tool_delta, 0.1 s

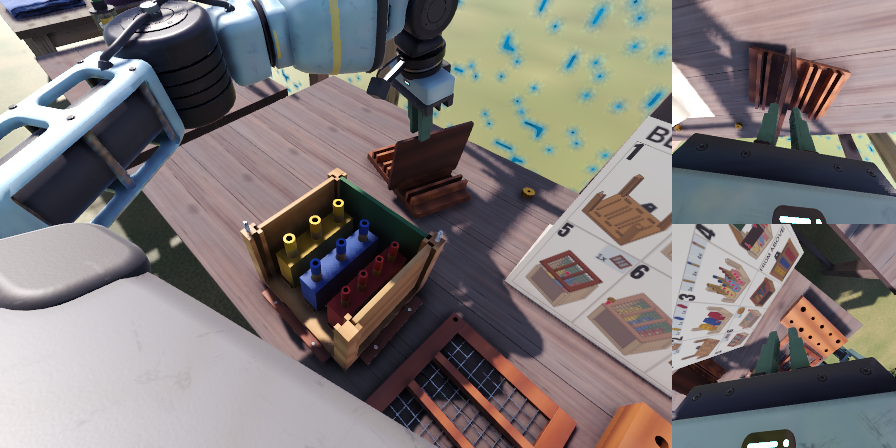R 473 180 28, 0 100 0, 3 0 -100, 14. L 156 323 481, 23 97 9, -39 0 92, 18. Base. Head 29 52. Camera 481, 0 78 62, 100 0 0

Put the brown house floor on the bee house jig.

R500500500 L503500520500500501500 B500500500
